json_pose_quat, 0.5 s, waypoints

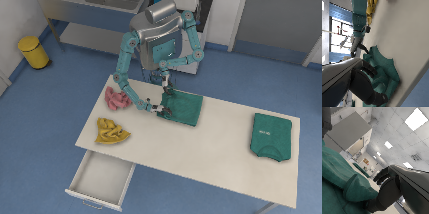R 549 -202 870, 50 50 -70, 50 50 71, 60, tips 15 9 125, 21 84 125, 4 84 125. L 357 -69 870, 38 37 -85, -70 71 0, 61, tips 15 -9 124, 21 -84 125, 4 -84 125. Base. Camera 1466 -685 2678, -47 22 -85, 47 88 -3
{"right": {"position": [0.549, -0.202, 0.870], "rotation": [0.147, 0.356, 0.852, 0.355], "gripper": 0.060, "thumb": [0.015, 0.009, 0.125], "index": [0.021, 0.084, 0.125], "middle": [0.004, 0.084, 0.125]}, "left": {"position": [0.357, -0.069, 0.870], "rotation": [0.254, -0.365, 0.890, 0.103], "gripper": 0.061, "thumb": [0.015, -0.009, 0.124], "index": [0.021, -0.084, 0.125], "middle": [0.004, -0.084, 0.125]}, "base": [0.000, 0.000, 0.000]}

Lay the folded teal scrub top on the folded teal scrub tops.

{"right": {"position": [0.540, -0.210, 0.878], "rotation": [0.135, 0.361, 0.864, 0.324]}, "left": {"position": [0.352, -0.074, 0.878], "rotation": [0.225, -0.368, 0.897, 0.094], "middle": [0.005, -0.084, 0.125]}}
